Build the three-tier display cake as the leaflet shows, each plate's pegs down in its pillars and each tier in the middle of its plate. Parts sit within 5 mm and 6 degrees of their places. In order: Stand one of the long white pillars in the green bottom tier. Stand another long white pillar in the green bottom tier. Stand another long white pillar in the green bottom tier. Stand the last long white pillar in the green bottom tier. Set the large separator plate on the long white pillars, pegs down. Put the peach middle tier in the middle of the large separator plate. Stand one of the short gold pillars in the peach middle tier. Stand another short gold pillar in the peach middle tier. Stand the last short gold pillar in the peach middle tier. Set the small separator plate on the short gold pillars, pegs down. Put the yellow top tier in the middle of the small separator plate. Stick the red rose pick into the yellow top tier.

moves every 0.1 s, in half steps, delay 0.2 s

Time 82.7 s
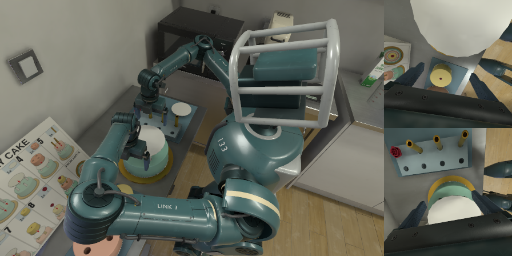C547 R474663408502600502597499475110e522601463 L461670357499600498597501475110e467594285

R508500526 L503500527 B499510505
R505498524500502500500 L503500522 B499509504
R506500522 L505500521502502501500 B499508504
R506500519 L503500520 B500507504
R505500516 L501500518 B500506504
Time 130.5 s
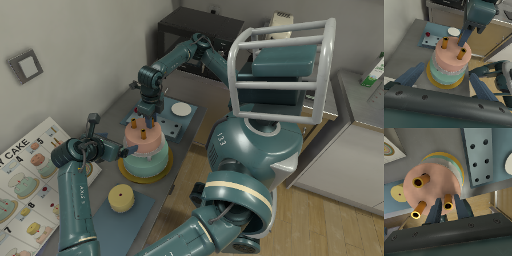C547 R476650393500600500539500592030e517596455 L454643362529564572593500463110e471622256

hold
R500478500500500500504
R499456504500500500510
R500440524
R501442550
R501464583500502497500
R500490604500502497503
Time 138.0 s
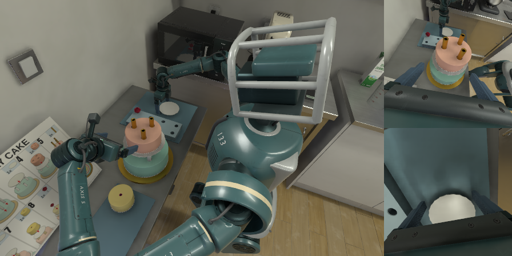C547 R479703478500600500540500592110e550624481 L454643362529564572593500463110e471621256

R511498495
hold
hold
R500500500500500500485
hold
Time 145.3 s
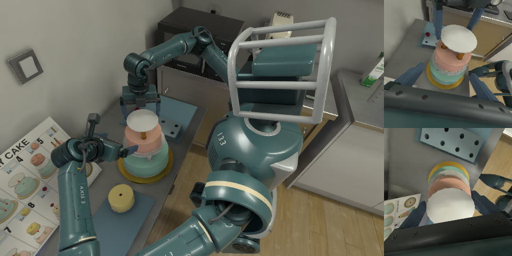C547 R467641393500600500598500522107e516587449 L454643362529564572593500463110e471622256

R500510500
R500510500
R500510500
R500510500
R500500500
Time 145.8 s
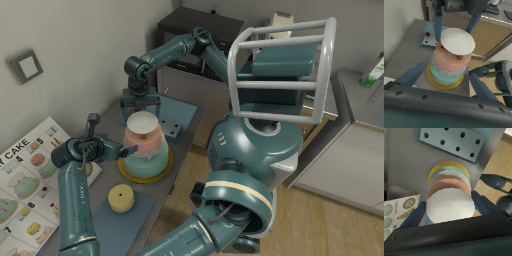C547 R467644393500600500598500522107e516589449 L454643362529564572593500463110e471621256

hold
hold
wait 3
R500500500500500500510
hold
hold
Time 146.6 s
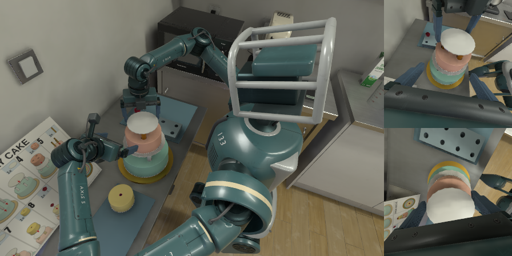C547 R467644393501600500598499522107e516589449 L454643362529564572593500463110e471622256

hold
R499500502
R497498510
R496496519
R495474524 L499510494497500500500
R492450524 L499522487493500502500
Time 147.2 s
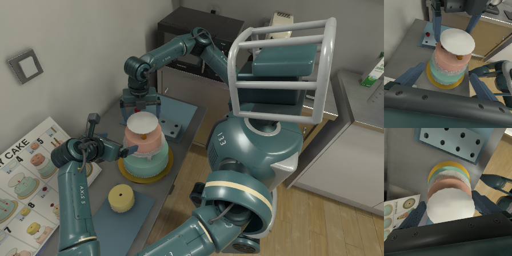C547 R467644393500600500597500522110e516589449 L454643362529564572593500463110e471621256

R483454547 L499540477486500505500
R474478580 L499556467481500509500
R468500605500498500500 L498568462479500509500
R465508608500496500493 L498574459476502510500
R467522602501488498500 L497576456475502511500
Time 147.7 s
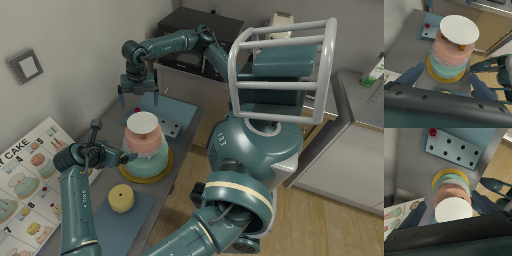C547 R463636408500600500597500522110e521589455 L454652356525572564593501463110e473622254

R468540598501476498485 L497578453475500511500
R472562586500462500500 L497578453475500511500
R477578572500452500485 L496576455475500511500
R481588563500446500500 L498572459477500508500
R482590561502446501485 L498566466480500507500
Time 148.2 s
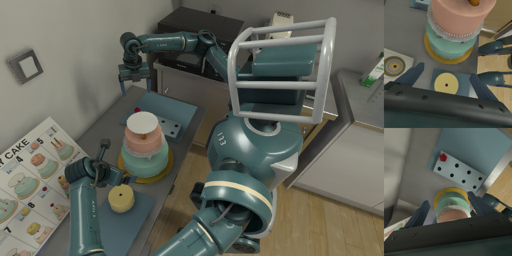C547 R455644431501600499593500538092e523596461 L454670346519585549592501462110e475624251

R481590560502444501500 L497552478
R482590559500444500487 L500536490495502504500
R481588556500446500500 L500520497
R483584554500448500496 L500508500
R488570541500460500500
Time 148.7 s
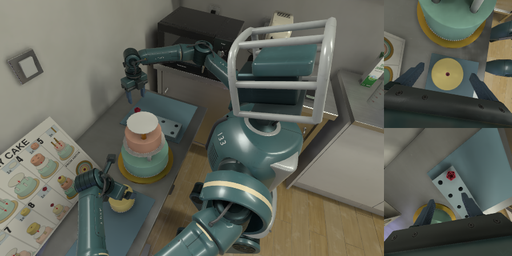C547 R450670448500600500560500580058e522611465 L453686338514592536592501461110e475627250

R493554522500478500500
R497532508502492501500
hold
R499500502500500500500
hold
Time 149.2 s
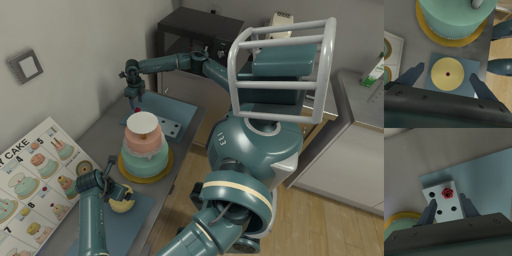C547 R448684456500600500540500592055e521618464 L453686338514592536592501461110e475627250

R500498500500500500500
hold
R500500500
hold
hold
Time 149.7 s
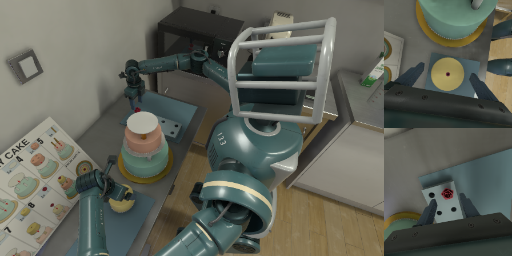C547 R448684456500600500540500592055e521618464 L453686338514592536592501461110e475627250

R500500500500504500500 L502506501
R498502499500510500500 L502512501
R500504497500516500500 L503522502
R500504497500522500500 L503528502500500500497
R500504497500524500500 L503534502
R498504499500522500495e497494498 L503536502e496506505
R498518499500518500500 L502536501
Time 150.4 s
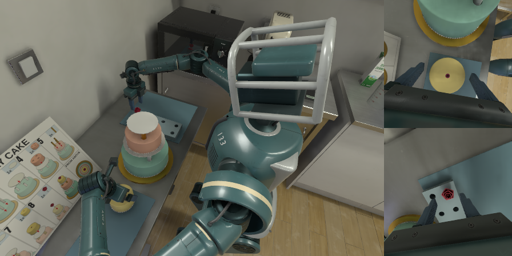C547 R447685456500600500549500587055e521618464 L454690339515592536592501461107e475628251

R498534499500514500496 L499532502500498500497
R501546498500508500500 L498528499
R500542500 L500520500500500500500
R500528500 L500510500
hold
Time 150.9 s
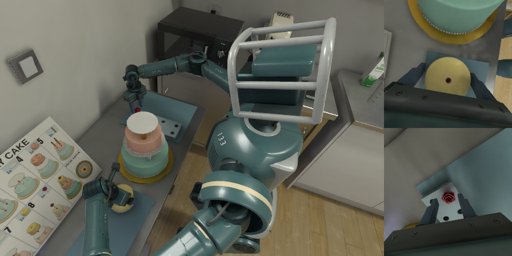C547 R447691455500600500562500579047e520620463 L454699339515592536592500462104e475631252

hold
R500500500500500500496 L500500500500500500496
hold
R500500500500500500496
hold
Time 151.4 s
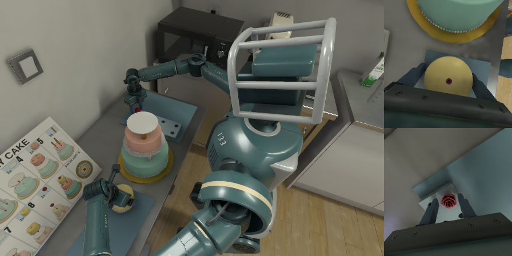C547 R447694455500600500562500579043e519622463 L454700339515592536592500461104e474631252

R500500500500500500496
L500500500500500500496
R500500500500500500496
L500500500500500500496
R498500499500500500496
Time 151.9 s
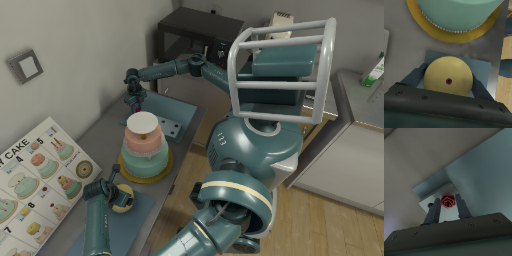C547 R447694455500600500562500579034e519622463 L454700339515592536592500461096e474631252

L500500500500500500496
R500500500499500502496
L500500500500500500496
R500500500500500500500
hold
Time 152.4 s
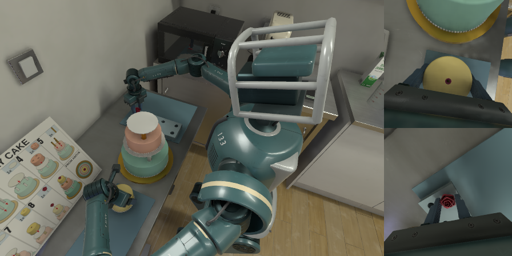C547 R447694455500600500562500579033e520622463 L454700339515592536592500461090e474631253

hold
hold
R500482500 L500480500
R500460500 L500458500
R501436498 L500428503
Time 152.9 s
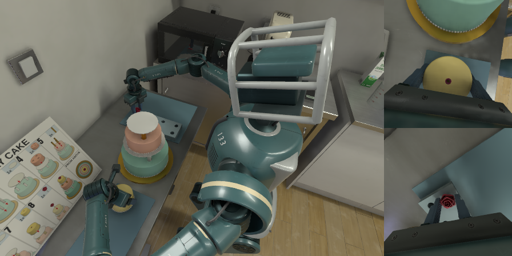C547 R447694455500600500562500579033e520622463 L454700339515592536592500461090e474631252

R504424498 L504410505
R516414492500494500500 L507394515
R531410485500488500500 L509390521
R547410477500480500500 L510386527
R556412471500476497500 L510386527e486454522
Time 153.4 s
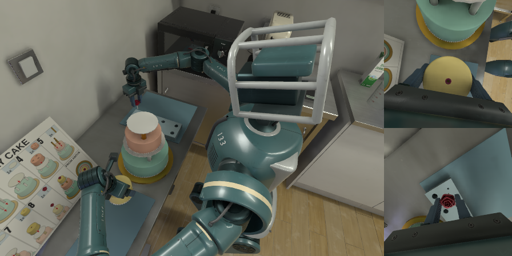C547 R449676454499600500559500580033e524612466 L455679341514592536592501461090e474623252

R558416468500476497500 L510388527e485452524
R557418470500476497500 L510388527e486454527
R557418470501474498500 L512388531e484452535
R558416468500474500500 L514392538
R558414468498474499500 L520416561
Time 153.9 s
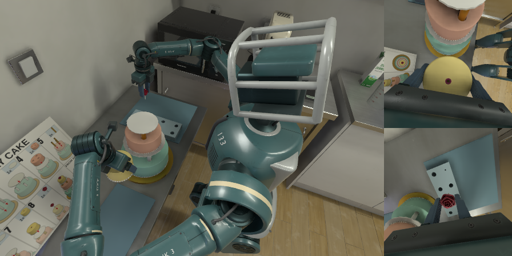C547 R462655447499600500543500590033e533604471 L457652348514592536592500461090e471614257

R560416469500476497500e534462505 L526444586
R558418468500476497500 L533474604
R557418470498476499500 L534492609
R554420470498476499500 L533502604
R553424472501476498500e529454491 L529504596
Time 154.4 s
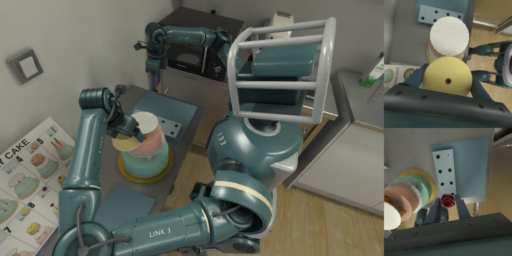C547 R478631438499600500519500598033e543593473 L464633368515592535592500461090e463602279

R541440478501482498500e528450488 L523502574
R529458484500488500500e524460488 L516500549
R513480492e512480494 L507500525
L501500508
hold
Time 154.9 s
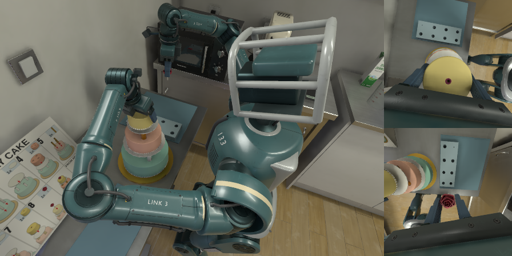C547 R489616433499600500503500600033e549584471 L470634388514592535592500461090e462600295

hold
R500500500
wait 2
L499502502
L499506504
L498508506
L499510504
